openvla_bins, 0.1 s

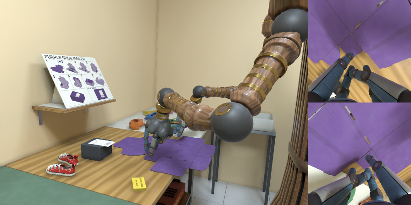R 173 192 1460, -39 92 10, -90 -40 19, 0, tips 0 27 161, 32 5 190, -1 36 190, -33 2 190. L 2 227 1111, -18 89 42, 93 29 -22, 0, tips 0 -27 160, 32 -5 190, -1 -36 190, -31 -3 189. Base. Camera 471, 3 -99 -16

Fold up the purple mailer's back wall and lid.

130 130 120 131 115 121 0 128 128 128 128 128 128 128 128 128 128 128 128 125 124 128 127 124 114 0 128 128 128 128 128 128 128 128 128 128 128 128 128 128 128
